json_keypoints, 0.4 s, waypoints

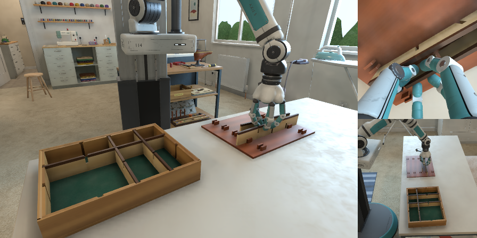R 560 330 57, 0 0 -100, 98 22 0, 26, tips 0 -10 147, 19 -6 146, 15 21 146, -16 22 146, -19 -6 147. Base. Camera 1113 -179 366, -87 29 -39, 32 95 0
{"arm": {"points": [559.9, 330.0, 176.8, 537.3, 324.9, 56.8, 582.1, 334.8, 56.7], "thumb": [0.0, -9.6, 146.9], "index": [19.3, -6.4, 146.4], "middle": [15.4, 21.4, 146.3], "ring": [-15.8, 21.6, 146.4], "little": [-19.3, -6.1, 146.5]}, "base": [0.0, 0.0, 0.000]}

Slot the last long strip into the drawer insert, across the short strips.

{"arm": {"points": [559.6, 330.1, 174.6, 537.2, 325.1, 54.6, 581.9, 334.9, 54.6], "thumb": [0.0, -9.5, 146.9], "index": [20.0, -6.3, 146.9], "middle": [15.4, 21.3, 146.3], "ring": [-16.0, 22.1, 145.9], "little": [-19.4, -6.2, 146.5]}}
